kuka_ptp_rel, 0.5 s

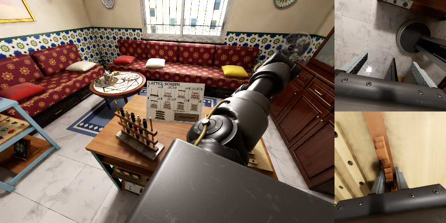R joints 57 114 -125 84 -25 18 -126, -2 -765 803, 0 0 -100, 23 -97 0, 26. L joints 140 8 -122 129 -42 25 130, 376 87 1078, 0 0 -100, -97 -22 0, 110. Torso joints 736. Base. Head -62 40. Camera 90 -75 1442, 36 -68 -64, -88 -47 0

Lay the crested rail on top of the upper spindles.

R: PTP_REL {A1 -3.69, A2 2.57, A3 5.84, A4 2.56, A5 -2.59, A6 0.24, A7 -0.45}
R: GRIP(0.0)
L: PTP_REL {A1 0.01, A2 0.14, A3 -0.05, A4 0.14, A5 0.01, A6 -0.09, A7 -0.04}
